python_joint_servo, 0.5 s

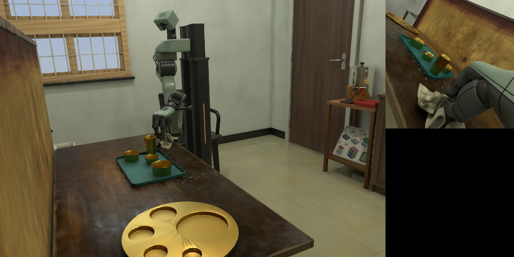R joints -80 12 130 -38 -92 26, 297 487 769, 31 22 -92, 77 52 38, 1, tips 17 42 149, 32 60 150, 9 64 150, -13 52 67. Torso joints 363. Base. Camera 719 1914 1185, -37 -89 -25, -92 40 -5
arm.servo_j([-1.400, 0.211, 2.268, -0.668, -1.602, 0.462])
arm.gripper.move(0.001)
arm.move_thumb(0.017, 0.042, 0.149)
arm.move_index(0.032, 0.060, 0.150)
arm.move_middle(0.009, 0.064, 0.150)
arm.move_ring(-0.013, 0.052, 0.067)
torso.move(0.363)
base.move(0.000, 0.000, 0.000)

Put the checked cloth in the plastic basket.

arm.servo_j([-1.117, 0.255, 2.457, -0.445, -1.697, 0.204])
arm.gripper.move(0.000)
arm.move_thumb(0.024, 0.080, 0.132)
arm.move_index(0.025, 0.042, 0.142)
arm.move_middle(0.006, 0.048, 0.141)
arm.move_ring(-0.013, 0.052, 0.068)
